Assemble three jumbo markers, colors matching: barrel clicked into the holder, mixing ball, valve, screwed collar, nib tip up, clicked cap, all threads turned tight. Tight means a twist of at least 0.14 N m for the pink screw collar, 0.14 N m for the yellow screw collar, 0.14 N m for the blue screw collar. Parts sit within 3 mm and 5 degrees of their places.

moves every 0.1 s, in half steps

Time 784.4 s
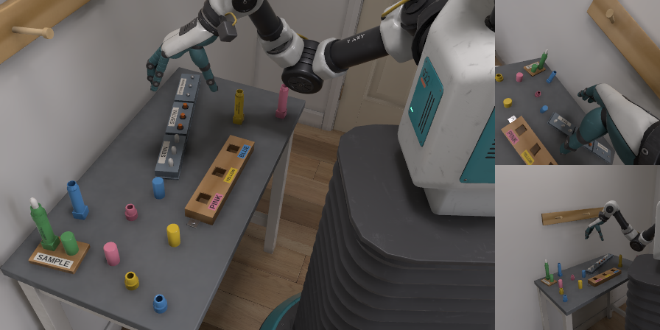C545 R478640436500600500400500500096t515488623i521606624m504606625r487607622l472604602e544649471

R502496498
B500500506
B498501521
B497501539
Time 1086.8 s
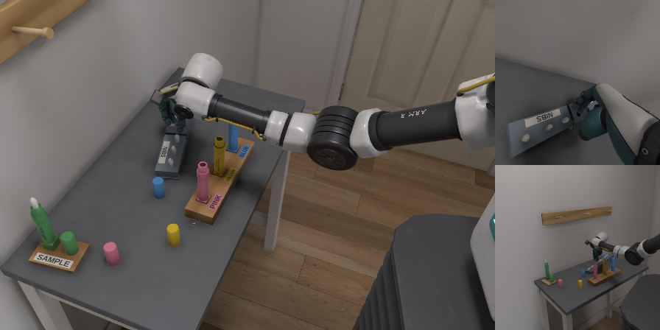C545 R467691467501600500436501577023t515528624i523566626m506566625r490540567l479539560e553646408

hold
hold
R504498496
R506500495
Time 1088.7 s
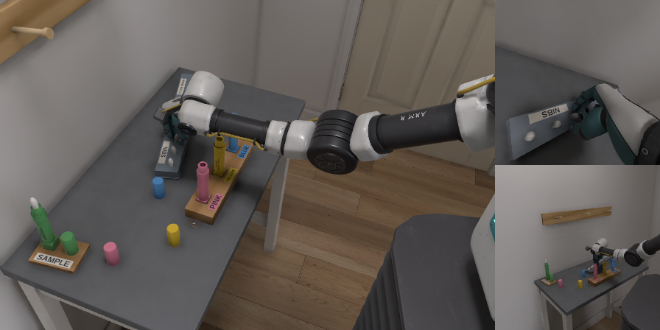C545 R467701467500600500436500577019t515530624i523563626m506564626r490540567l479539560e553647407

Rt500505500i500493500m500495500
Rt500504500i500493500m500494500
Rt500504500i500493500m500495500
Rt500504500i500493499m500494500
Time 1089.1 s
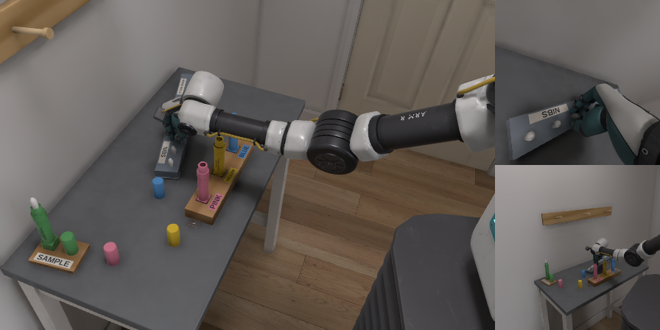C545 R467701467500600500436500577007t515534625i524555626m506557626r490540567l479539560e553647407

Rm500494500
Rt500499500i500498499m500494500
Rt501505498i499497499m500498498r500500499l500500499
Rt501507498i499497499r500500497l500500498
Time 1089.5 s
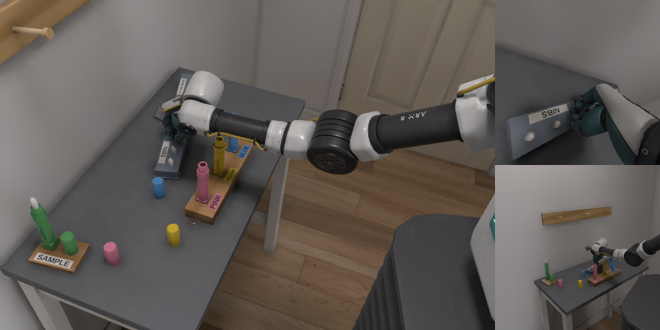C545 R467701467500600500436500577005t515534625i524553626m506555626r490540566l478539559e553647407

R504488498m500500498l501500497
R504472498r500500497
R510452497t500505499r500501497l501501498
R522438496500502500500
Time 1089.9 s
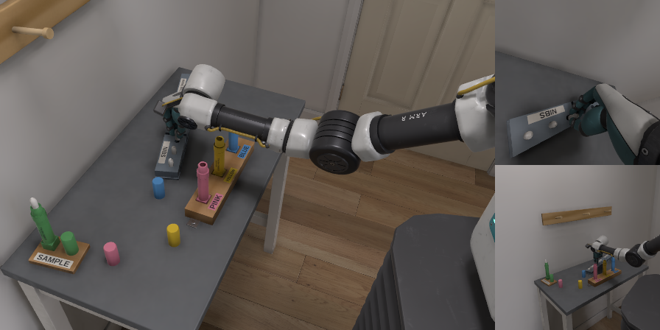C545 R468696467500600501436500577004t515535624i524554626m507556625r490540562l479540556e554648408

R542428494500504500500
R563420490500506500500
R579418487500506500500t500506498i499496499m500497499r500501498l500500499
R589416486500506500500
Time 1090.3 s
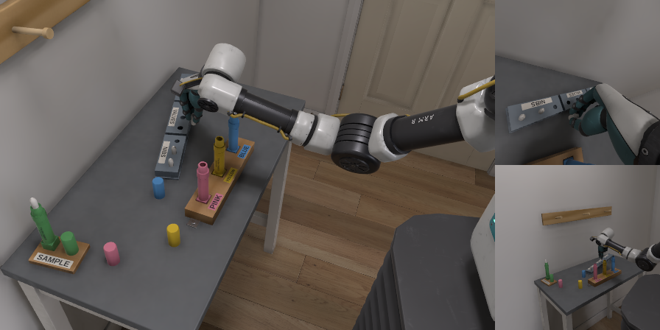C545 R481680465500600501439499579004t515536624i524554626m507556625r490541561l479540555e566653413

R591420486498506500500l500500498
R589426486498506500500
R579436487r500500499
R567450488500504498500
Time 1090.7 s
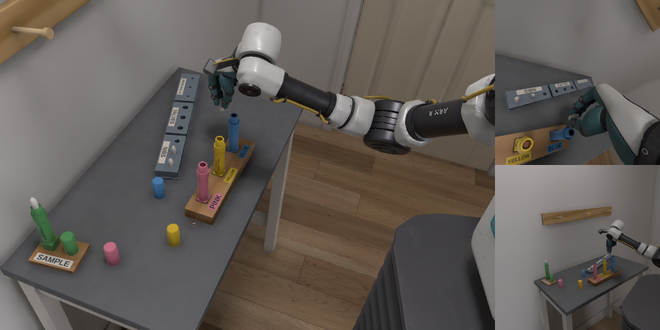C545 R498667462499600501441499581004t515536624i524553626m507556625r490541559l479540554e584652426

R551466491
R535482493
R520494496t501505499
R508498497i499497499m499498499
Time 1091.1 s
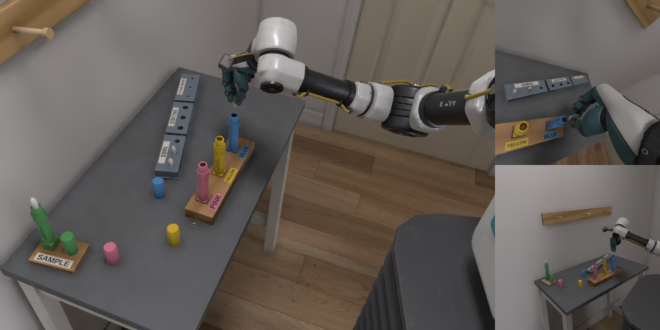C545 R504664462500600501442499582004t515535624i524553626m507556625r490541559l479540554e593647433

Rr500500501l500500501
hold
Rm500498499
hold
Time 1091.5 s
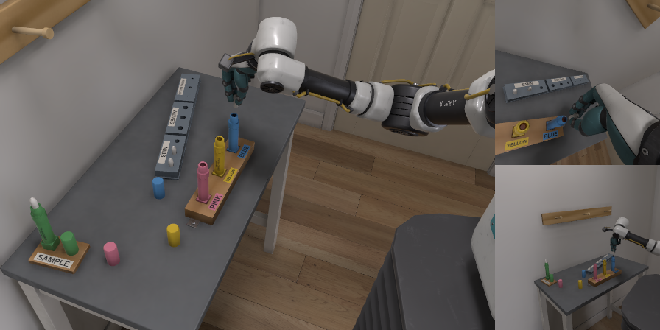C545 R504664462500600501442499582004t515535625i524553626m506556625r490541560l478540554e593647433

R498498496498502496500
R496498496497502494500
R494498497497500492500
R496500496499500492500
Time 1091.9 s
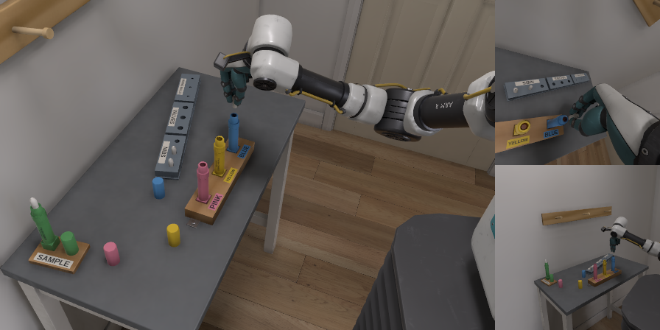C545 R503665461504600499443503582004t515535625i524553626m506556625r490541560l478540554e589649431

R498504496
R500508498
R500512498
R502516498t500505498
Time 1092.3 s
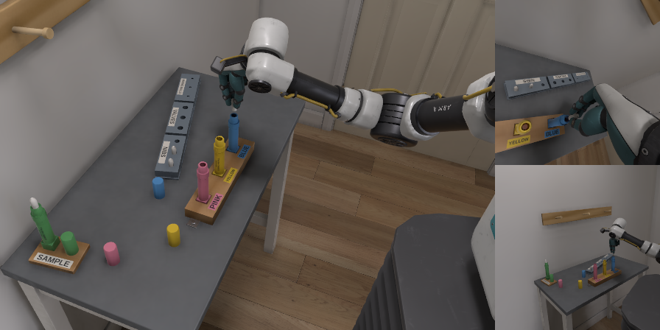C545 R503667461505600499443504582004t515535625i524553626m506556625r490541560l478540554e587650429

R502518498
R502516498
R502514498
R502508498
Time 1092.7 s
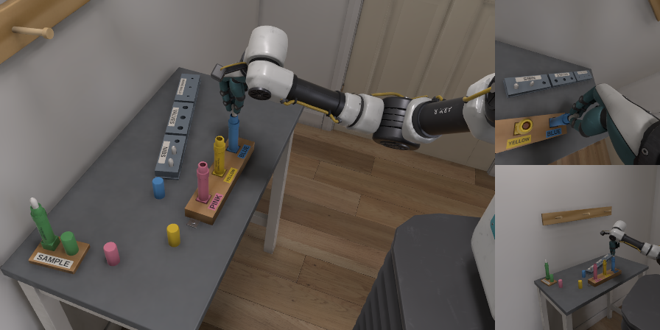C545 R503671461505600499443504582004t515536624i524553626m506556625r490541560l478540554e589652428

R500502498
hold
hold
hold
R502500498
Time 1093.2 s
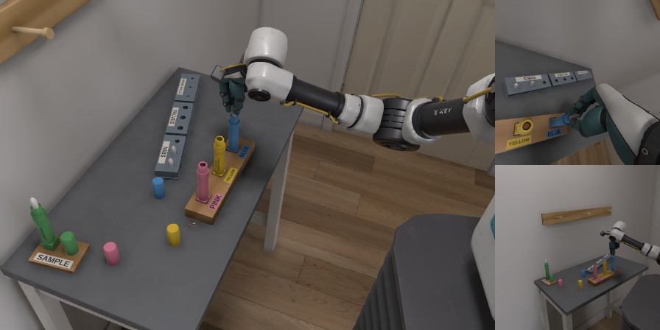C545 R503671461505600499443504582004t515536624i524553626m506556625r490541560l478540554e589652428

R502504498
R502506498
R502504498
hold
